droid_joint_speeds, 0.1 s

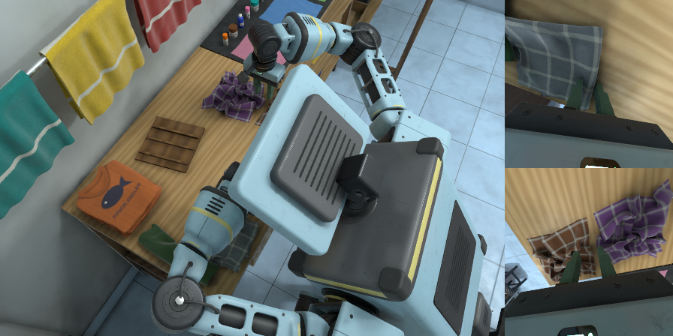R joints 140 58 -80 102 101 -109 -37, 511 -325 909, 0 0 -100, 99 -10 0, 31. L joints 144 19 -96 115 105 -89 98, 414 48 818, 0 11 -99, 8 -99 -11, 22. Torso joints 230. Base. Camera 217 372 1811, 21 -43 -88, -91 -41 -2

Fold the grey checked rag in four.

[0.00, 0.00, 0.00, 0.00, 0.00, 0.00, 0.00, 0.72, 0.00, -0.01, 0.00, -0.01, 0.00, 0.00, 0.00, 0.84, 0.000, 0.000, 0.000, 0.00]
